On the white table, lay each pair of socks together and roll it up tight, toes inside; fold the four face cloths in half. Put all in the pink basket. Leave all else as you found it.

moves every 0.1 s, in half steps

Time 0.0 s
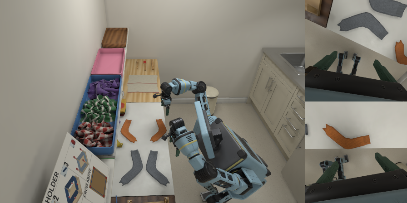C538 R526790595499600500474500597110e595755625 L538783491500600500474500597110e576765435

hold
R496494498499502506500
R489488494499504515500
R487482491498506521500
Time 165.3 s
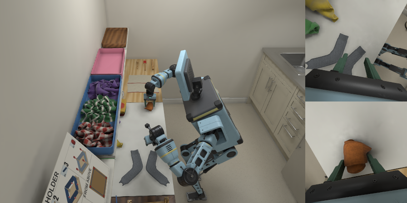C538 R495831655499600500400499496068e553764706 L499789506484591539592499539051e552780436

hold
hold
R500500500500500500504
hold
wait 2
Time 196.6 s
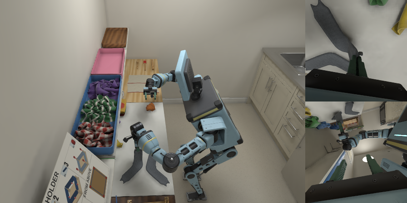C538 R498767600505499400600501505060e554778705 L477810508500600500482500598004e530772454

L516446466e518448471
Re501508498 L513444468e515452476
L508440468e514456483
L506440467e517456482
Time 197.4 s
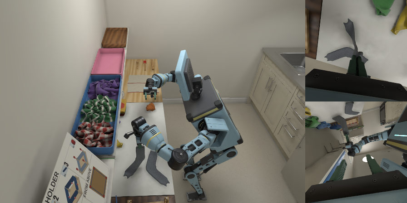C538 R498767600505499400600501505060e554779705 L481785494500600500482500598004e537752446

L509452475500482500500e519462490
L510456478500468500500e518466492
L510462481498462499500e517470493
L512464482498462499500e517474493
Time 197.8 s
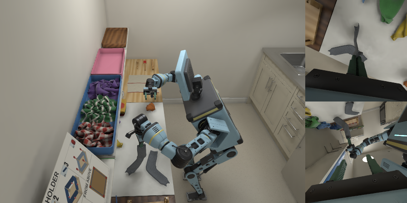C538 R498767600505499400600501505060e554779705 L484775489500600500463500593004e541744444

L512464482500462500500
L510462481500462500500
L509464482500462500500
L510466485500462500500
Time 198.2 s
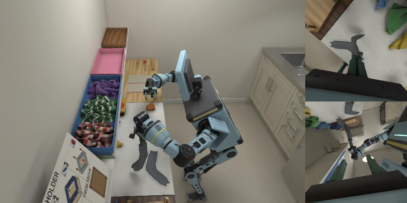C538 R498767600505499400600501505060e554779705 L486767485500600500438500578004e544740443

L511468483500462500500
L511472483500464500500
L511480483500464500500
L510488485500462500500
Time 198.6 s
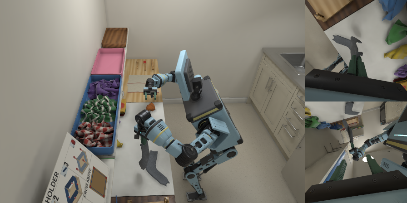C538 R498767600505499400600501505060e554779705 L489761482500600500419500558004e547738442

L509494487498462499500e513492493
L507498488498464499500e513492493
L504500493500478500500
hold
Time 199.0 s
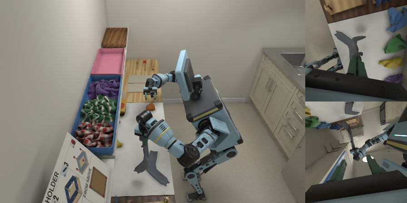C538 R498767600505499400600501505060e554779705 L490761479500600500407500537004e549737440

hold
hold
hold
hold
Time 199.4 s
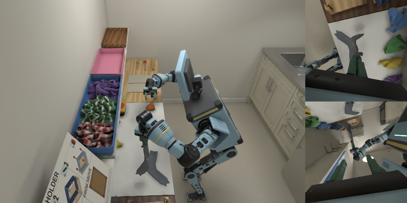C538 R498767600505499400600501505060e554779705 L490761479500600500407500537004e549737440

hold
L503500495500484500500
L508500489500468500500
L509498487500462500500
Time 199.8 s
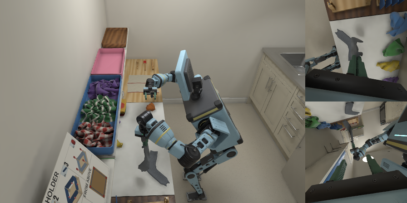C538 R498767600505499400600501505060e554779705 L491761479500600500404500529004e550737439

L509498487500462500500
L509500487500462500500
L509500487500462500500
L508500486500462500500
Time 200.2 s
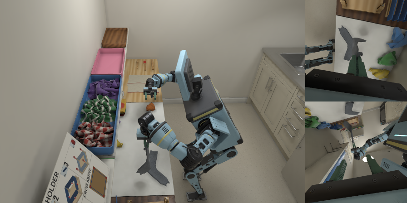C538 R498767600505499400600501505060e554779705 L493761475500600500400500497004e552738438

L508500486500462500500
L509500487500462500500e515494492
L509500487500462500500
L508500489500462500500
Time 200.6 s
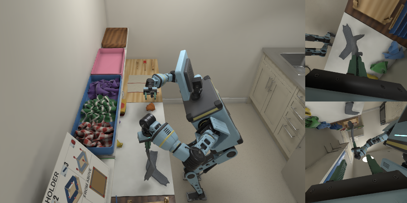C538 R498767600505499400600501505060e554779705 L495761472500600501405500468004e556738436

L507500488500462500500
L508500489500464500500
L507500490498462499500
L508502493498462499500
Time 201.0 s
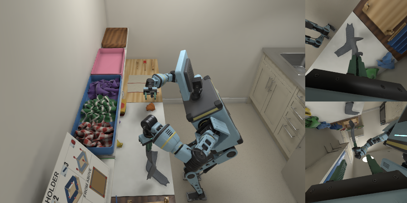C538 R498767600505499400600501505060e554779705 L497761470500600500418500443004e558738435

L508502493500464500500
L506500494500474500500e511494497
L504500497500482500500e513480500
L501500503500488500500e520462504
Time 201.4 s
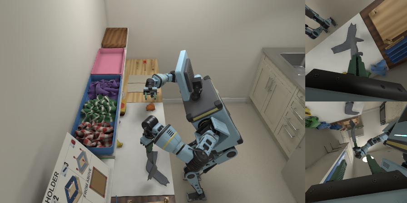C538 R498767600505500400600501505060e554779705 L498761469500600500432500427004e560737434

L503500499500490500500e528452506
L503500495500492500500e520466504
L500500496e508488502
L497500496500498500500
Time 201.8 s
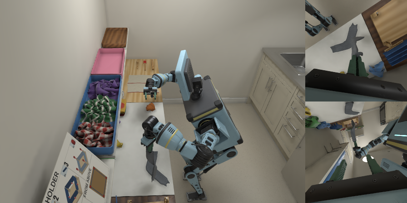C538 R498767600505499400600501505060e554779705 L498761469500600500436500423004e564730435

hold
hold
hold
hold
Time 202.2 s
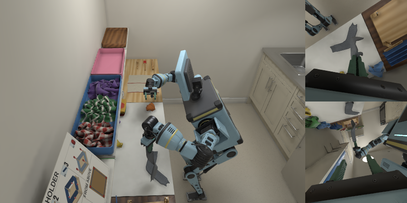C538 R498767600505499400600501505060e554779705 L498761468500600500436500423004e564730435

hold
hold
hold
hold
